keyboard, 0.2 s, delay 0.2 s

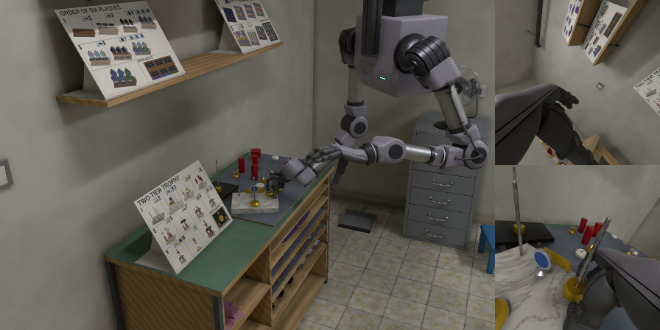R 67 934 1895, -32 95 0, -17 -6 98, 30, tips 16 16 109, 24 76 110, 5 45 63, -12 43 56, -28 40 51. L 191 548 1236, -71 65 -26, 68 73 -1, 96, tips 15 12 123, 26 -105 124, 5 -106 125, -16 -106 122, -40 -102 103. Base. Camera 975, -2 38 92, 100 4 0

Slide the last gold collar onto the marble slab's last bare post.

R> a1 r43 x1 middle 0 1 3 ring 0 1 1 little 0 0 1
